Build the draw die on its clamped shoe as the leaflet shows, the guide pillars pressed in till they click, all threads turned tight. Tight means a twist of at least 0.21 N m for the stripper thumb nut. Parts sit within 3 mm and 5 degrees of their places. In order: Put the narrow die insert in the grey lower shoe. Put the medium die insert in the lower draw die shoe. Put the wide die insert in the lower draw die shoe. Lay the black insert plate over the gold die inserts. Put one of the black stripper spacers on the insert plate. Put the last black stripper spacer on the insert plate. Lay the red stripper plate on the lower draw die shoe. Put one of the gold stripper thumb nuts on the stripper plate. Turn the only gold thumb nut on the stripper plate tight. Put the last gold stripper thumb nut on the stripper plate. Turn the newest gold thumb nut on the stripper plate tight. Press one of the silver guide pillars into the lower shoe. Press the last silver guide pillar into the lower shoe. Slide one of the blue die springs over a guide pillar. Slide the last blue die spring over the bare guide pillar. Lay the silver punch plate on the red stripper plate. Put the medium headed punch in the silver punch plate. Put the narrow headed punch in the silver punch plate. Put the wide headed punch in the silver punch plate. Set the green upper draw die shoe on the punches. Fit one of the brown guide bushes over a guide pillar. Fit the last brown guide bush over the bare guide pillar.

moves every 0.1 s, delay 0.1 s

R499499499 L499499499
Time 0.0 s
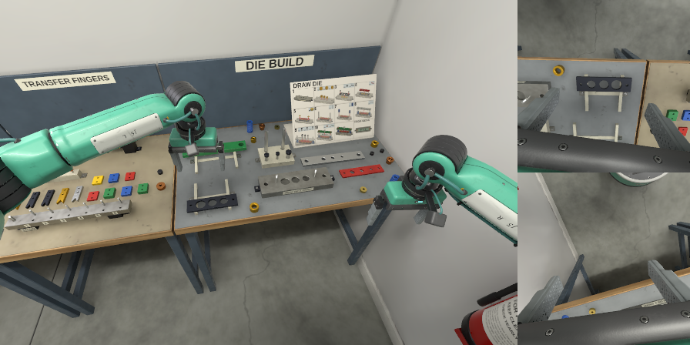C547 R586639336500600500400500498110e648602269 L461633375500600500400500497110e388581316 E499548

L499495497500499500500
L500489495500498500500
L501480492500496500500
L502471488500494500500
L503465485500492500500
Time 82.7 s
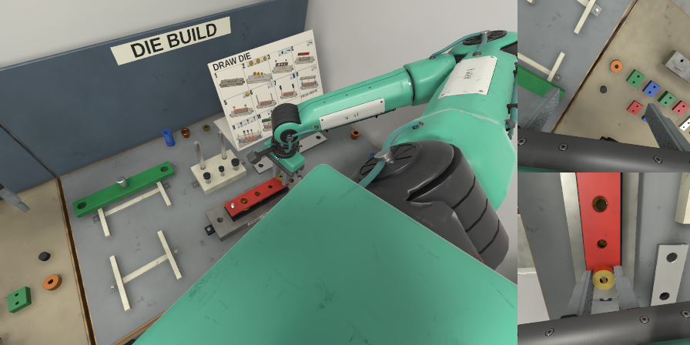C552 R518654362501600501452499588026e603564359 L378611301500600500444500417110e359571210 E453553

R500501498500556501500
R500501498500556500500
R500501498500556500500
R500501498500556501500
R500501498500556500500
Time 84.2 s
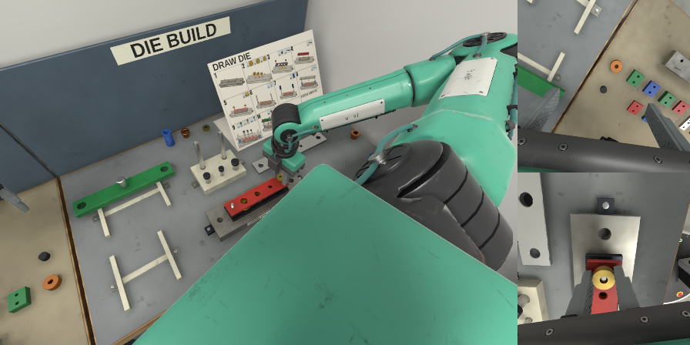C552 R518655363500600502555501417027e604564359 L378611301500600500444500417110e359571210 E453553

R499500498500513500500
hold
R501499498500496500500
R501499499500477500500
R500499499500456500500
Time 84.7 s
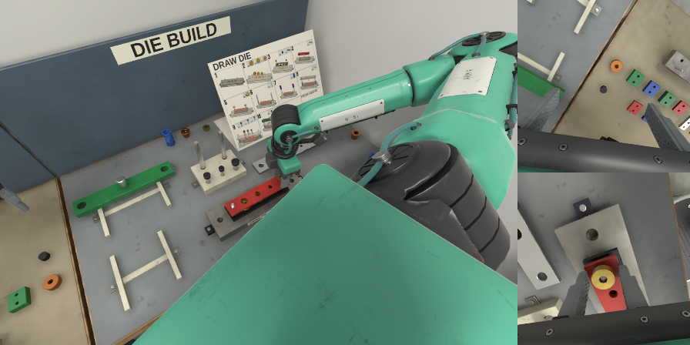C552 R518655362500600501543501410038e604564359 L378611301500600500444500417110e359571210 E453553

R500499499500446500500
R500499499500444500500
R500498498500444500500
R500498498501444500500
R500499499501444500500
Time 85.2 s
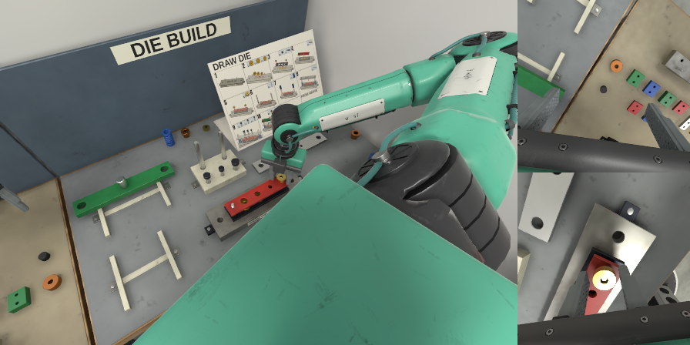C552 R518655362500600501599500486038e604564359 L378611301500600500444500417110e359571210 E453553

R500499499500445500500
R500499499500445499500
R500499498500444499500
R500499498500444500500
R500499498500444500500
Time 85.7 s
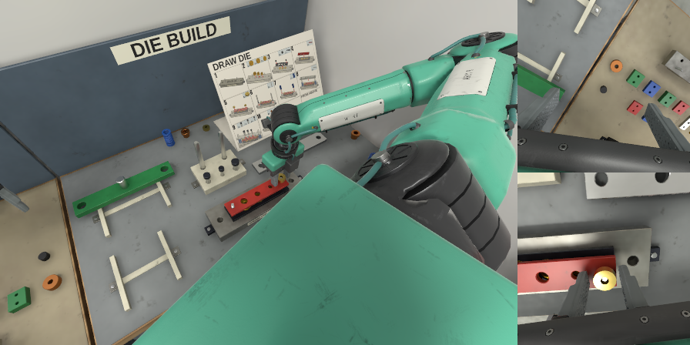C552 R518655362500600501563499577038e603564359 L378611301500600500444500417110e359571210 E453553

R501499499500444500500
R501499499500444500500
R500499499500444500500
R500499498500444500500
R500499499500444499500
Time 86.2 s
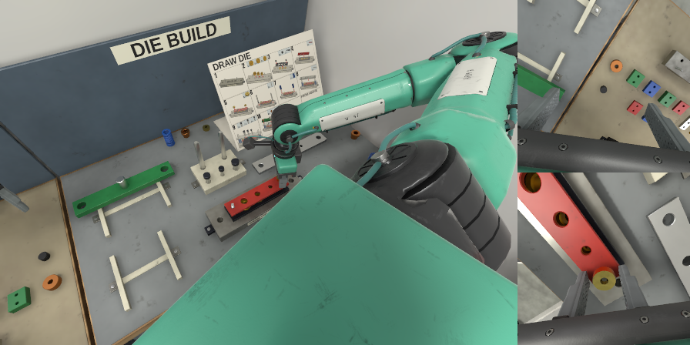C552 R518655362500600501466499594038e604564359 L378611301500600500444500417110e359571210 E453553

R500498499500444499500
R500498499500444500500
R500499499500445500500
R500499499500445500500
R500499498500444500500
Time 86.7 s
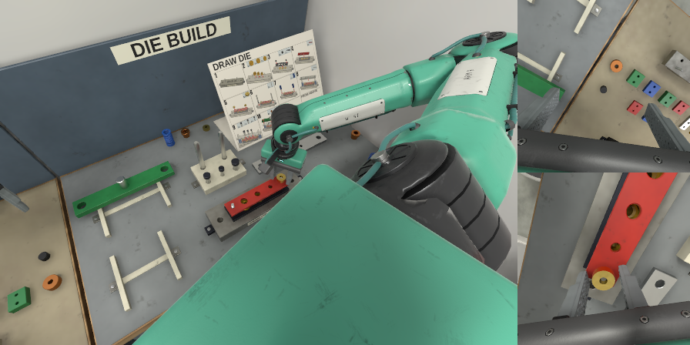C552 R518655362500600502402500520038e603564359 L378611301500600500444500417110e359571210 E453553

R500499498500444500500
R500499499500444499500e497500503
R500498499500444499500
R500498499500448500500
R501500498500467500500
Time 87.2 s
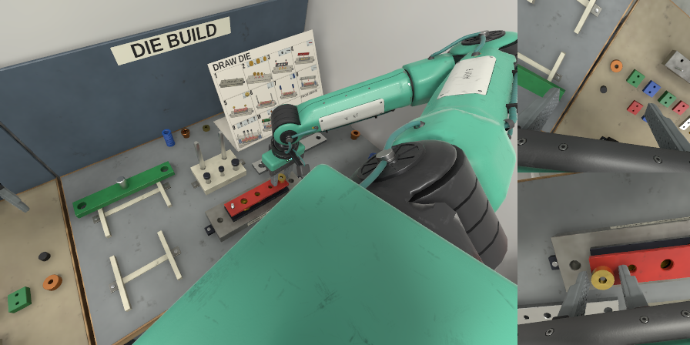C552 R518655362500600501432501426038e603563359 L378611301500600500444500417110e359571210 E453553

hold
hold
hold
R500499499500500500462
hold
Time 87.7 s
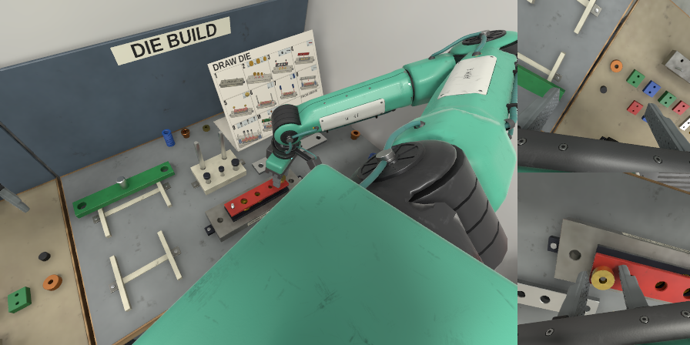C552 R518655362500600501448501415028e603563359 L378611301500600500444500417110e359571210 E453553

hold
hold
R500498498500512500500
R500498498500534500500
R500499498500550500500
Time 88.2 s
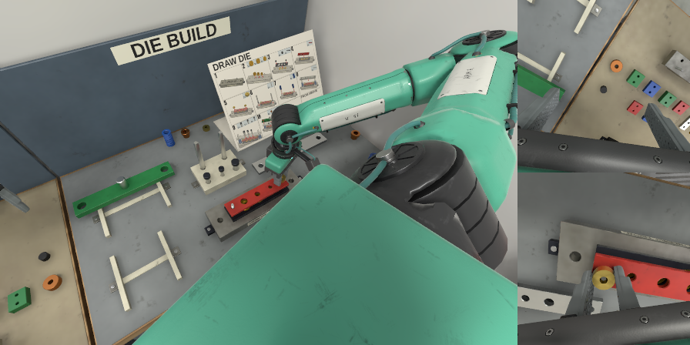C552 R518655362500600501430501429026e603563359 L378611300500600500444500417110e359571210 E453553

R500499498500555500500
R500499498500556501500
R500498498500556501500
R499498498500548500500
R499498498500533500500
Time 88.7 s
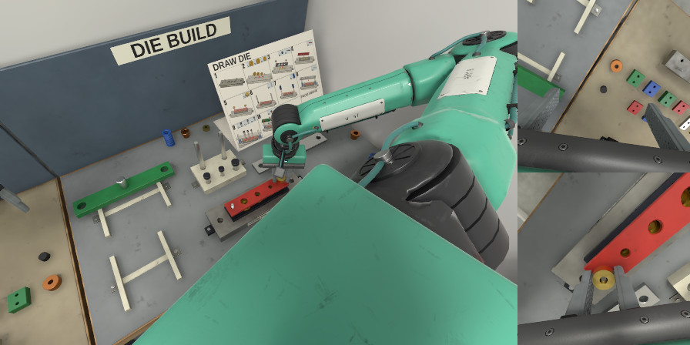C552 R518655362500600501402500518026e603564359 L378611300500600500444500417110e359571210 E453553

R499498498500522501500
R499498498500519501500
R499498498500519500500
R499498498500518500500
R499498498500526501500
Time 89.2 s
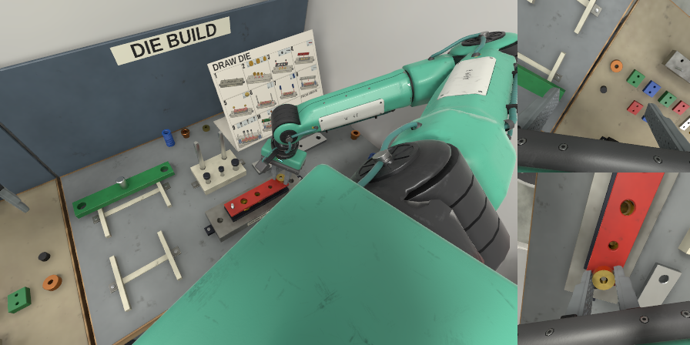C552 R518655362500600501415500553026e603564359 L378611300500600500444500417110e359571210 E453553

R499499498500541501500
R499499498500552501500
R499499498501555501500
R499499498501556501500
R499499498500556501500
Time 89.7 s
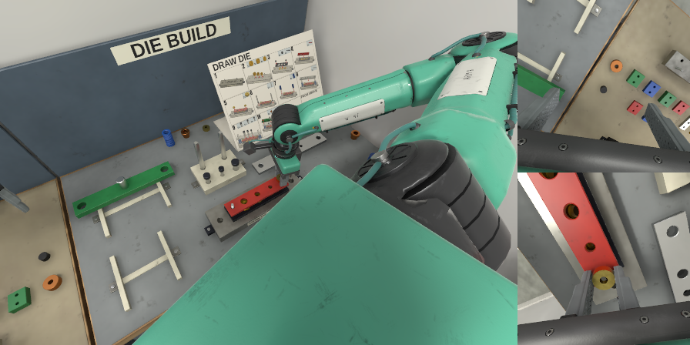C552 R518655362500600501489499599026e603564359 L378611300500600500444500417110e359571210 E453553

R499499498500556501500
R499499498500556500500
R499499498500556500500
R499499498500556501500
R499499498501556501500
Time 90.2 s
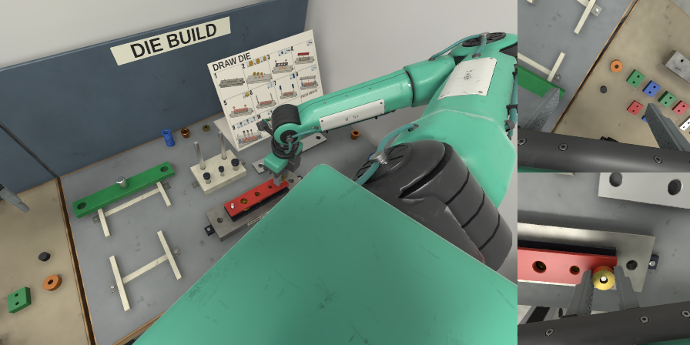C552 R518655362500600501580500560026e604564359 L378611300500600500444500417110e359571210 E453553

R499499498500556501500
R499499498500555501500
R499499498500556501500
R499499498500556501500e498499503
R499499498500556501500
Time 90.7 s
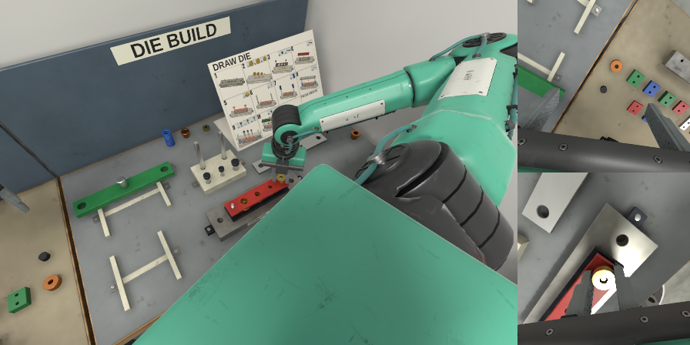C552 R518655362500600501593501465026e603564359 L378611300500600500444500417110e359571210 E453553

R499499498500558501500
R499499498500557501500
R499499498500543501512
R500499498500522501500
hold
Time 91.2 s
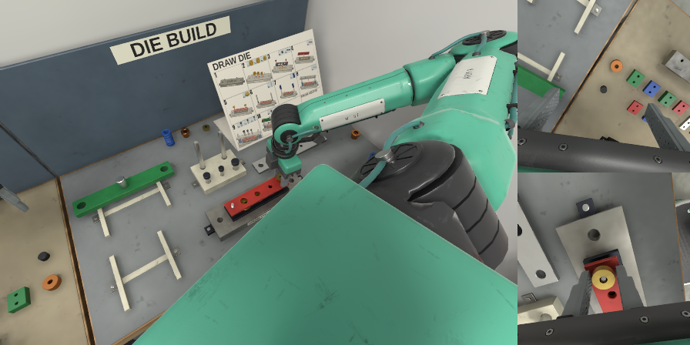C552 R518655362500600501538501407038e603563359 L378611301500600500444500417110e359571210 E453553

hold
R500499499501488500500
R500499499501467500500
R500498499500453499500
R500498499500448499500
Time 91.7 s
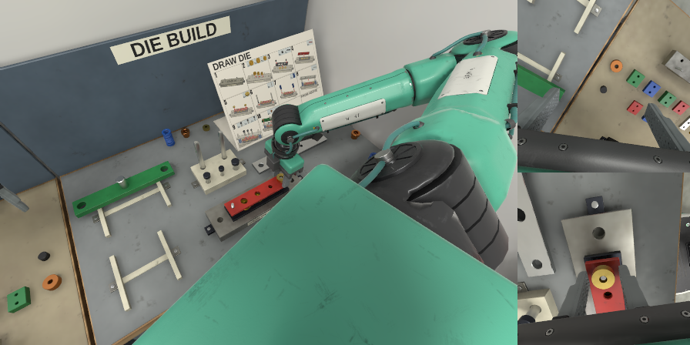C552 R518655362500600501571501429038e604563359 L378611301500600500444500417110e359571210 E453553

R500499499500447500500
R501499499500447500500
R501499499500448500500
R500499498501448500500
R500498498501447500500
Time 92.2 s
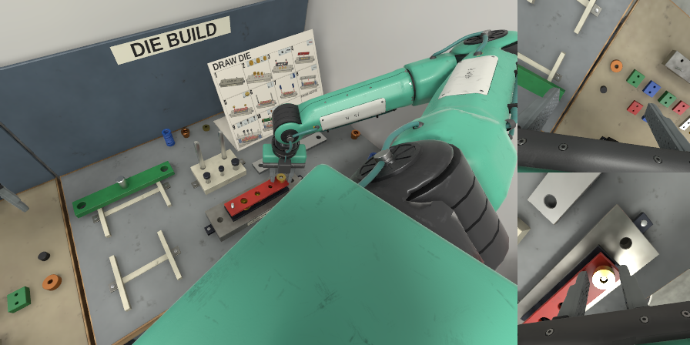C552 R518655362499600501598500518038e604563359 L378611301500600500444500417110e359571210 E453553

R500498499500447500500
R500498499500447500500
R500499499500447500500
R500499499501448499500
R500499499501448499500
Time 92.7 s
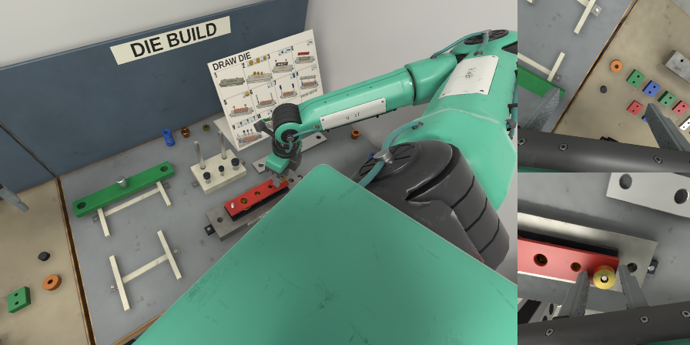C552 R518654362500600501541499591038e604563359 L378611301500600500444500417110e359571210 E453553

R500499498500447500500
R500499498500447500500
R501499499500448500500
R501499499500448499500
R500498499500447499500
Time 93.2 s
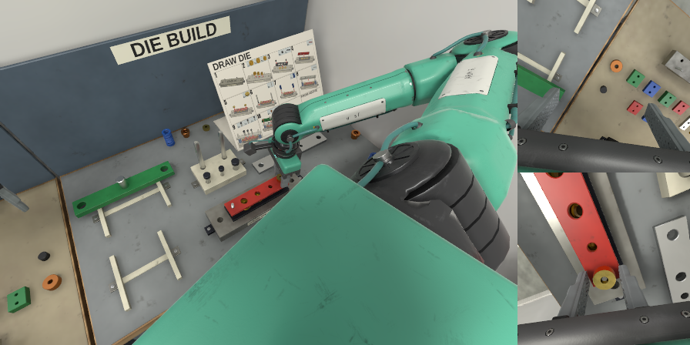C552 R518654362500600501448499585038e604563359 L378611301500600500444500417110e359571210 E453553

R500498498500447500500
R500499498500447500500
R500499499500447500500
R500499499500448500500
R501499499500448499500
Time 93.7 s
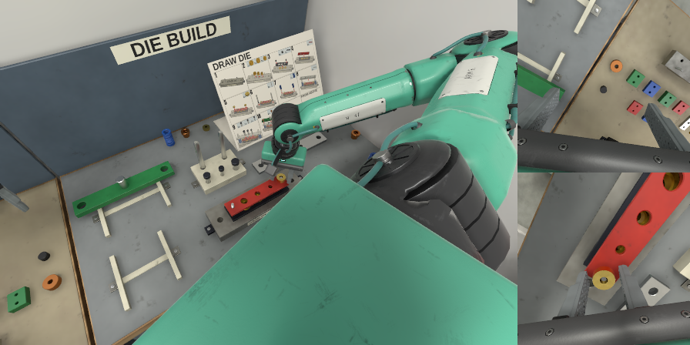C552 R518654362500600501400500505038e604563359 L378611301500600500444500417110e359571210 E453553

R500498499501447499500
R500498499500447500500
R500499498500448500500
R500499499500448500500
R500499499500459500500
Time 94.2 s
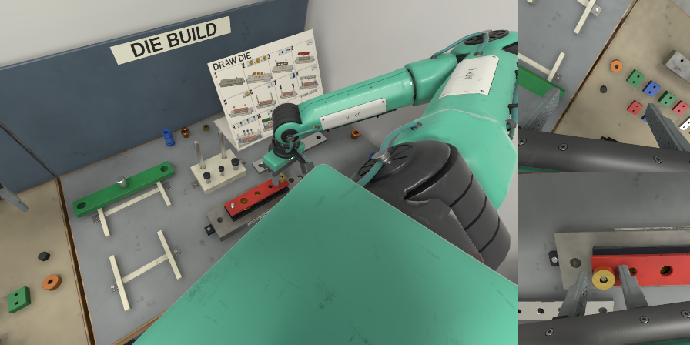C552 R518654362500600501440501420038e604563359 L378611301500600500444500417110e359571210 E453553

R500499499501479500500
hold
hold
hold
R501499499500500500462
hold
